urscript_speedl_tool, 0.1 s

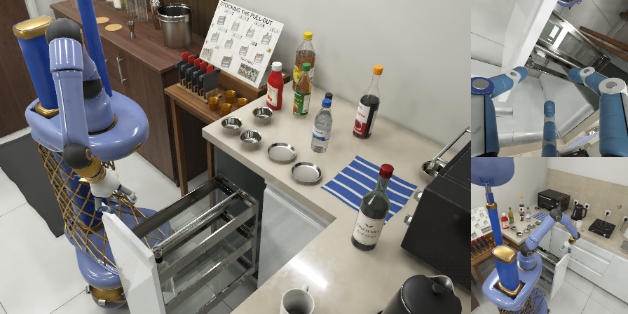R -352 939 902, 24 94 26, 65 -35 67, 62, tips 0 -42 147, 32 19 147, -32 19 147. Base. Camera 1480, 0 65 76, 100 -1 0

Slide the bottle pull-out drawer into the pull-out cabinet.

speedl(in_tool([-0.042, -0.137, 0.113, -0.23, -0.03, 0.01]), a=5)
rq_move(189)
set_thumb([0.000, 0.119, -0.012])
set_index([-0.116, -0.064, -0.033])
set_middle([0.116, -0.064, -0.033])
set_base([0.000, 0.000, 0.00])
